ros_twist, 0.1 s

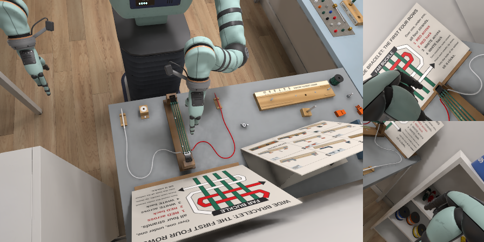R 320 -403 965, -2 1 -100, 100 0 -2, 58, tips 13 -9 104, 13 86 105, 5 37 62. L 553 11 992, -1 -1 -100, -100 10 1, 58, tips 13 9 104, 13 -86 105, 5 -37 63. Base. Camera 790 -153 1596, -35 21 -91, 25 96 12

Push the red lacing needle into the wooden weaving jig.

right_twist: {linear: {x: 0.000, y: 0.006, z: 0.003}, angular: {x: 0.00, y: 0.00, z: 0.00}}
right_gripper: {position: 0.035}
right_thumb: {thumb_x: 0.000, thumb_y: 0.034, thumb_z: -0.036}
right_index: {index_x: 0.010, index_y: -0.033, index_z: -0.032}
right_middle: {middle_x: 0.000, middle_y: 0.000, middle_z: 0.000}
left_twist: {linear: {x: -0.086, y: 0.118, z: -0.053}, angular: {x: -0.03, y: 0.11, z: -1.11}}
left_gripper: {position: 0.035}
left_thumb: {thumb_x: 0.000, thumb_y: -0.034, thumb_z: -0.036}
left_index: {index_x: 0.010, index_y: 0.035, index_z: -0.022}
left_middle: {middle_x: 0.000, middle_y: 0.000, middle_z: 0.000}
cmd_vel: {linear: {x: 0.000, y: 0.000}, angular: {z: 0.00}}
